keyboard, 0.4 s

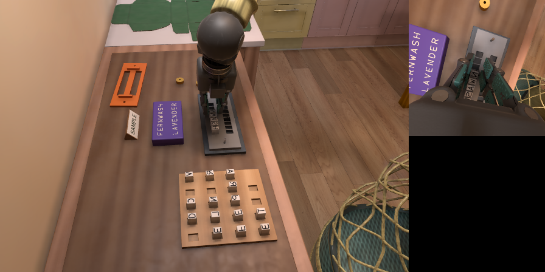R 25 496 628, -3 94 34, 100 0 9, 23. Camera 555, 1 70 71, 100 -1 0

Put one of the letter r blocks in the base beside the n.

> r18 s1
